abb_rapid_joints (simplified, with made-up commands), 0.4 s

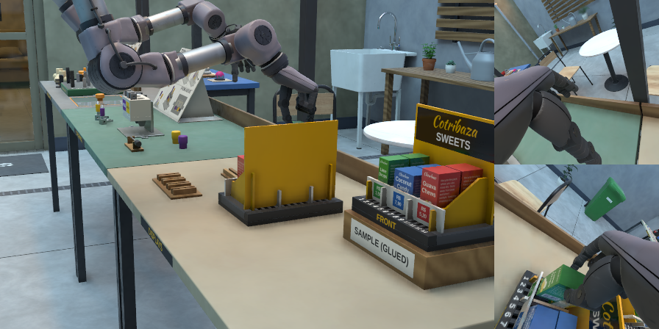R joints 8 14 95 -3 -69 20, 520 -404 191, -2 -8 -100, 94 -33 1, 15, tips 15 26 124, 22 67 126, 5 45 63, -12 42 56, -28 40 51. L joints 32 -13 74 147 64 -139, 687 99 252, 23 -4 -97, -83 -54 -17, 96, tips 15 12 123, 26 -105 124, 5 -106 125, -16 -106 122, -40 -102 103. Torso joints 652. Base. Camera -365 -1534 460, 53 81 -25, 84 -55 1
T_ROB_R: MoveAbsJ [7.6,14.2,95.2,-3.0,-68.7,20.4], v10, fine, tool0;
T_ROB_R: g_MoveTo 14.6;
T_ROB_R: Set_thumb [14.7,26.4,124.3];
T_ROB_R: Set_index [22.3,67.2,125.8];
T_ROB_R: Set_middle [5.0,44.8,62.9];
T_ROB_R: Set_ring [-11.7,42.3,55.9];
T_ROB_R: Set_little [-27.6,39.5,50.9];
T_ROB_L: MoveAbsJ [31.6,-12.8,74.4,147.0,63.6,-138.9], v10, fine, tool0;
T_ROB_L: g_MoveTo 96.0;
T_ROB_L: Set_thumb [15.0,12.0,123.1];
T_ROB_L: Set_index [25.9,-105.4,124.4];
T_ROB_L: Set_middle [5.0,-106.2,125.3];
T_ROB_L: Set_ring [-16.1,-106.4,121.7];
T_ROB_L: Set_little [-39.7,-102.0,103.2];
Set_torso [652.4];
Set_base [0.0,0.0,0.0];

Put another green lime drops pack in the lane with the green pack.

T_ROB_R: MoveAbsJ [7.3,13.4,91.4,-3.8,-64.6,20.5], v60, fine, tool0;
T_ROB_R: g_MoveTo 0.3;
T_ROB_R: Set_thumb [16.5,37.7,122.1];
T_ROB_R: Set_index [21.3,55.1,122.6];
T_ROB_R: Set_middle [5.0,44.6,63.4];
T_ROB_R: Set_ring [-11.6,42.4,55.8];
T_ROB_R: Set_little [-27.4,39.6,50.9];
